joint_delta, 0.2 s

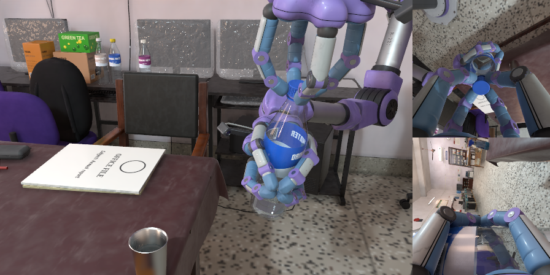R joints 20 -7 86 -142 59 -38, 777 -27 1001, 71 68 -20, -53 32 -79, 8, tips 0 -12 170, 10 -1 169, -2 15 168, -11 2 167. L joints 86 -17 22 70 -141 -47, 741 -33 1166, -10 -24 -96, 55 80 -26, 27, tips 0 24 177, 24 -1 177, -1 -23 177, -22 -1 176. Camera 1147 317 1307, -52 -76 -39, -82 57 -1

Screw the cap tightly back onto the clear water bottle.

R502501501495506505492t500511494i483500490m502487494r512496493 L491498516499490254485t499495497i486500493m502513494r509500496
